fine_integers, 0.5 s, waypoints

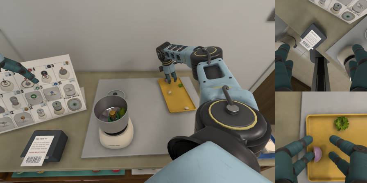R 402 -680 45, -21 -27 -94, -78 63 0, 30, tips 18 -23 131, 19 23 131, -19 23 131, -19 -23 131. L 577 0 333, 0 0 -100, 0 -100 0, 112, tips 19 66 131, 19 -66 131, -19 -66 131, -19 66 131. Base. Head -46 46. Camera 109 -61 609, 48 -50 -72, -72 -69 0
40176,-67977,4477,12211,-25437,2178,2986,1840,-2281,13115,1857,2325,13121,-1857,2290,13119,-1857,-2332,13143,57661,12,33255,-31396,-5,27,11170,1857,6609,13105,1857,-6610,13103,-1857,-6610,13103,-1857,6612,13102,0,0,0,-8098,8072

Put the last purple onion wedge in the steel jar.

39921,-67816,3774,12219,-25427,2132,1945,1840,-1781,13115,1857,1825,13121,-1857,1790,13119,-1857,-1701,13138,57719,-30,33207,-31399,-3,40,11170,1857,6609,13105,1857,-6610,13103,-1857,-6610,13103,-1857,6612,13102,10,11,-3,-8103,8072
